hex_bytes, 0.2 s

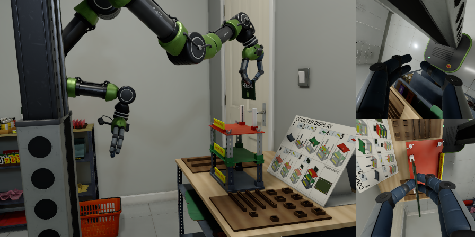R 301 35 1278, -7 100 -2, -98 -7 -19, 0, tips 0 -7 145, 12 8 146, -12 8 146. L -253 279 1134, -7 74 -67, -39 59 70, 17, tips 0 18 145, 12 -16 146, -12 -16 146. Base. Camera 474, 0 14 99, 100 3 0

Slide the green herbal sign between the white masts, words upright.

7E47F0873800800800FFF800800800800800800800800800800800800800800800DD8800800800800800800800800800800800800
